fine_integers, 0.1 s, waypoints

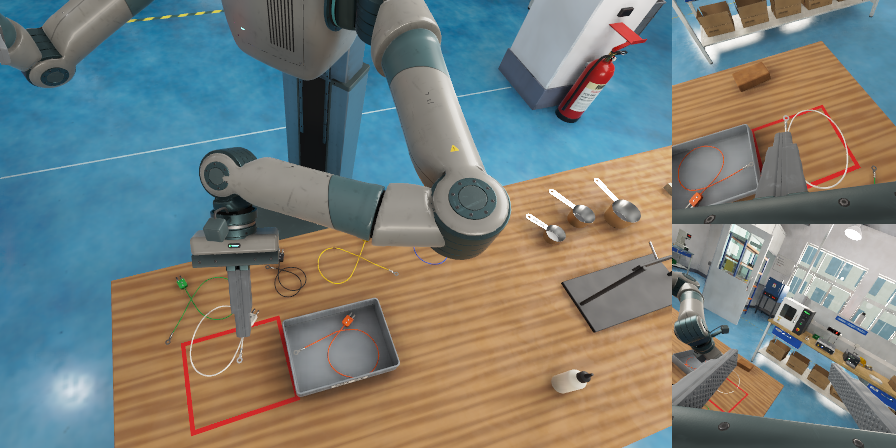R 627 -107 473, 39 91 -13, 89 -34 32, 128. L 633 311 141, 55 40 -73, 59 -80 1, 0. Camera 734 506 780, -48 -23 -85, -52 85 6
62693,-10700,47298,-14928,-13717,-16266,12800,63304,31115,14119,-25922,-8581,-10260,0

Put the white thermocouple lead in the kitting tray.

62696,-10654,47296,-14931,-13723,-16271,12800,62050,33299,17015,-26806,-6910,-10642,10
